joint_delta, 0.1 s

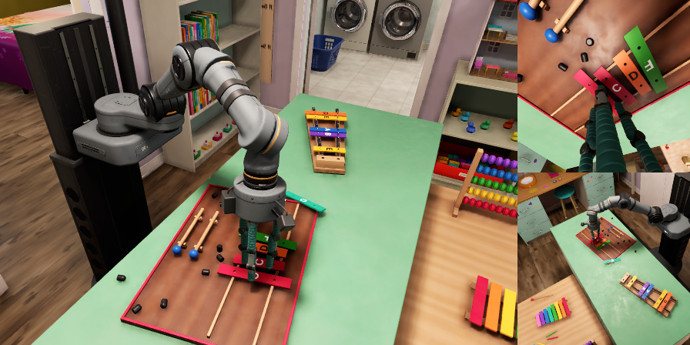R joints -6 33 47 66 -28 72 124, 640 -236 51, 4 -15 -99, -22 96 -16, 47. Torso joints 700. Base. Camera 878 -704 665, -36 73 -58, 89 46 2

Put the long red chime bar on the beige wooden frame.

R428555485560450404598500 B500500500
